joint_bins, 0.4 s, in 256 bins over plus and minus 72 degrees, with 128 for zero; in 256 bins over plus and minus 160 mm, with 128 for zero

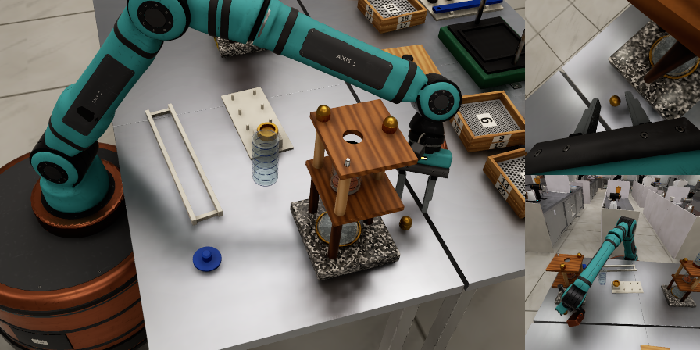R joints 49 30 80 -31 74 -78, 552 -723 72, -38 -32 -87, -63 78 0, 44. Base. Camera -143 -1150 1008, 39 54 -75, 81 -59 0

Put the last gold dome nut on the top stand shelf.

128 129 130 127 125 130 102 128 128 128
